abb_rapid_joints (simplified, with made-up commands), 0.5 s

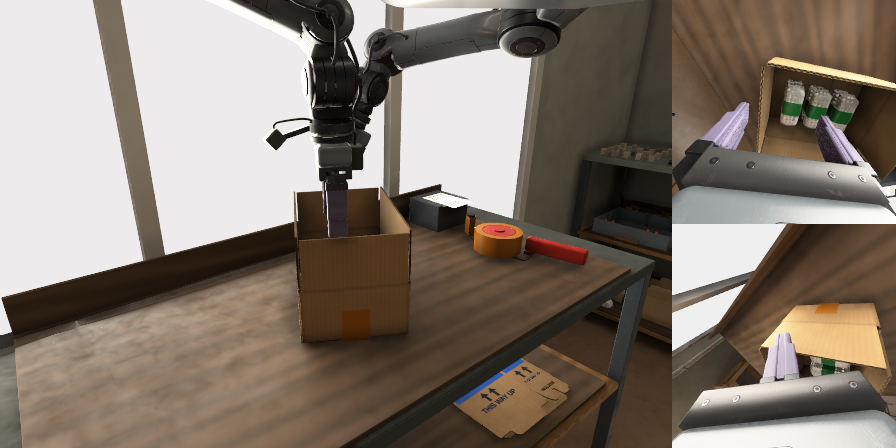R joints 62 9 -69 52 -69 -6 -48, 566 27 1081, -3 48 -87, -21 -86 -47, 0. L joints 85 23 -116 119 -67 -17 81, 315 91 1083, 0 -1 -100, 97 -23 0, 94. Torso joints 678. Base. Camera -332 300 1325, 89 -29 -35, -32 -95 -3
T_ROB_R: MoveAbsJ [61.9,9.5,-69.3,52.2,-68.5,-5.6,-47.5], v10, fine, tool0;
T_ROB_R: g_MoveTo 0.0;
T_ROB_L: MoveAbsJ [84.8,22.8,-115.8,119.4,-67.2,-17.4,80.9], v10, fine, tool0;
T_ROB_L: g_MoveTo 94.0;
Set_torso [678.5];
Set_base [0.0,0.0,0.0];

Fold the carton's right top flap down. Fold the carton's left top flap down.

T_ROB_R: MoveAbsJ [58.6,10.6,-69.6,55.2,-66.5,-6.6,-47.3], v80, fine, tool0;
T_ROB_L: MoveAbsJ [82.4,21.9,-116.5,113.5,-65.0,-17.8,76.0], v60, fine, tool0;
Set_base [0.1,0.0,0.0];
